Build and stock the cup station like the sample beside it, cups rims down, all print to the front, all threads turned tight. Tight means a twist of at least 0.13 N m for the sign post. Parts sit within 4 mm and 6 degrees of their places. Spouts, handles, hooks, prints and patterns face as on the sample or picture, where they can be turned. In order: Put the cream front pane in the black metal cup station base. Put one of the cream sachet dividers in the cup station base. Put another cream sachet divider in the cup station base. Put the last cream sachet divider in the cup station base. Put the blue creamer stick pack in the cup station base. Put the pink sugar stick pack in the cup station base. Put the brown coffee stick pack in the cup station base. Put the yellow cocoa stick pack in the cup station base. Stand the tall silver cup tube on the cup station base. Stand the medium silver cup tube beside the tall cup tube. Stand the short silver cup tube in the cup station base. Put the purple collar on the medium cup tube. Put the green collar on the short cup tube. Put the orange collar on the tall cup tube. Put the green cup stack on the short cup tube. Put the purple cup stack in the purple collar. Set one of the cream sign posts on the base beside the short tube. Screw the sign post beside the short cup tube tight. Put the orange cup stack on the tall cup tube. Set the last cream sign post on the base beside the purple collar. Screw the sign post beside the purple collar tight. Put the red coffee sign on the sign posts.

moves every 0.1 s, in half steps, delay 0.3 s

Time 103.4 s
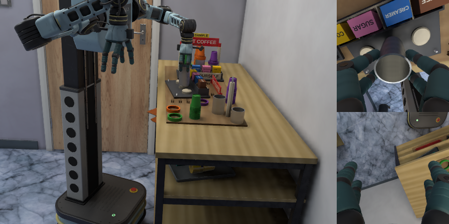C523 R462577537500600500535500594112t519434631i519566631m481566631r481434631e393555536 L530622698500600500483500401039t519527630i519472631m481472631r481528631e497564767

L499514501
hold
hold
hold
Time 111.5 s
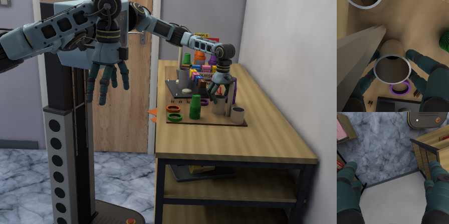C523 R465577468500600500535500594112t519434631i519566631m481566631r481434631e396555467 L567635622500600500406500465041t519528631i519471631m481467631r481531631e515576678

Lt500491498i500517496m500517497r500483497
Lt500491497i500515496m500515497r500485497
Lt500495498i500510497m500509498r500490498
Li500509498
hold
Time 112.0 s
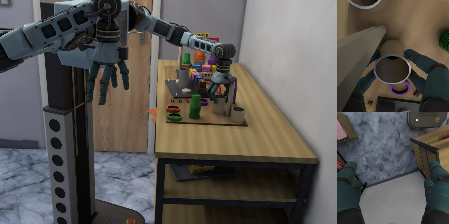C523 R465577468500600500535500594112t519434631i519566631m481566631r481434631e396555467 L567635622500600500406500465037t519526631i519473631m481470631r481529631e515576678

Lt499494499i500511498m500511498r500488498
Lt499493499i500513497m500512497r500487497
Lt500492498i500514496m500514497r500485497
L499496501
L497482503
L496464507500496500500
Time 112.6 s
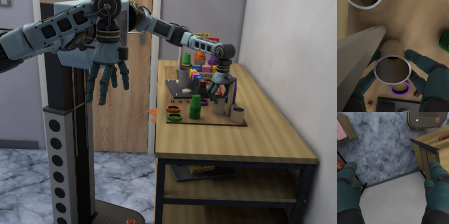C523 R465577468500600500535500594112t519434631i519566631m481566631r481434631e396555467 L567635622500600500406500465037t519526630i519473631m481470631r481529631e515576678

L489438523500484500500
L479422544500470500500
L471424564500456500500
L464434579500446500500
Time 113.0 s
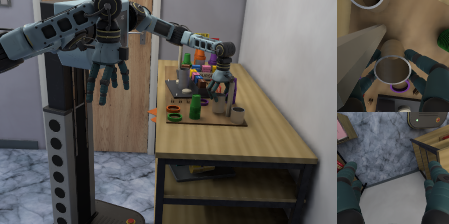C523 R465577468500600500535500594112t519434631i519566631m481566631r481434631e396555467 L566631623500600500407500463036t519526630i519473631m481470631r481529631e515574680

L461448588500440500500
L458458591501436501500
L460462592500436503500
L458464591500436503500
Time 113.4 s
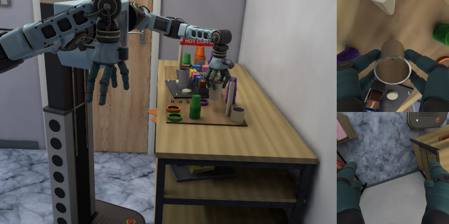C523 R465577468500600500535500594112t519434631i519566631m481566631r481434631e396555467 L561619634501600500421501439036t519526630i519473631m481470631r481529631e509567690

L457464592499436501500
L457464592500436500500
L458464594501436501500
L458464591501436501500
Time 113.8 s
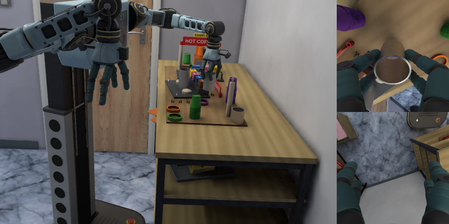C523 R465577468500600500535500594112t519434631i519566631m481566631r481434631e396555467 L555614649500600500448500415036t519526630i519473631m481470631r481529631e498556700

L460464589501436501500
L460464589500436500500
L458464591500436500500
L458464591500436500500
